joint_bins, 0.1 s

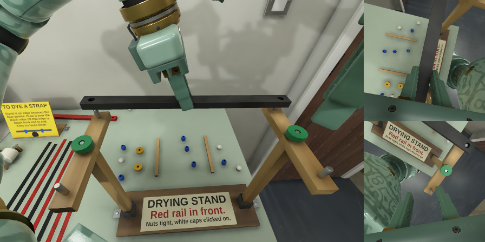R joints 137 21 -80 103 -95 129 152, 333 -53 1240, 0 -1 -100, 95 -32 0, 40. L joints 117 46 -71 125 -103 111 -14, 371 123 1166, 14 -28 -95, -89 -46 1, 21. Torso joints 299. Base. Head 24 45. Camera 156 33 1337, 65 29 -70, 41 -91 0

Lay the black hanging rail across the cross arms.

128 128 128 128 128 128 128 92 125 130 129 131 128 125 130 1 128 128 128 128 128 128
